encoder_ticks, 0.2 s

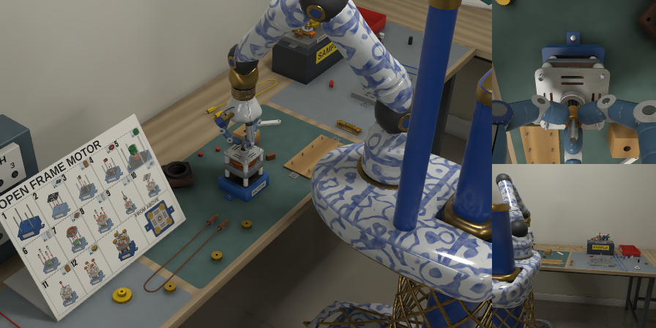R joints -51 29 -41 122 32 40 18, 426 106 139, 0 1 -100, 87 -50 -1, 10, tips 0 -13 132, 11 6 132, -12 6 132. Torso joints 580. Base. Camera -522 1297 1257, 49 -62 -61, -79 -62 0
1471,2383,1576,3435,2408,2500,2250,10,0,-13,132,11,6,132,-12,6,132,580,0,0,2048

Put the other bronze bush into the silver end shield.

1478,2390,1584,3437,2416,2492,2244,0,0,-7,129,2,2,126,-1,0,124,580,0,0,2048
